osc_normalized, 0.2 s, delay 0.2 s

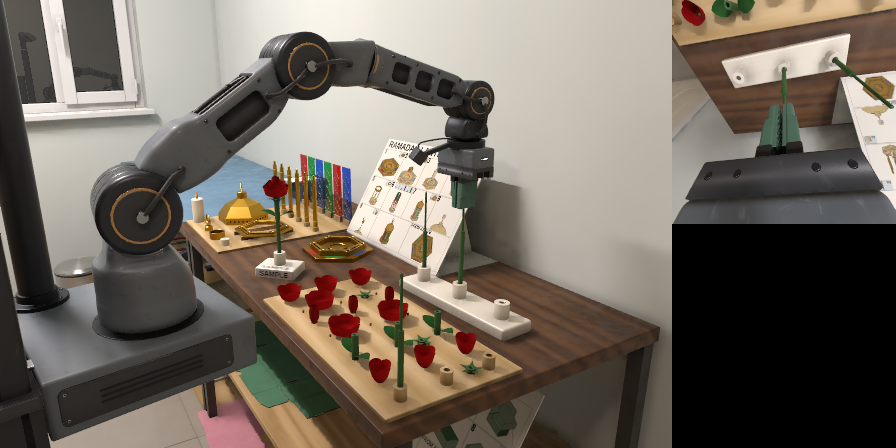R 637 -110 223, 0 0 -100, 12 99 0, 3. Base. Camera -167 -760 476, 58 76 -28, 79 -61 -2

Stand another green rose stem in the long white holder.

[0.000, 0.001, -0.071, 0.000, 0.000, 0.000, 1.00, 0.000, 0.000, 0.000]
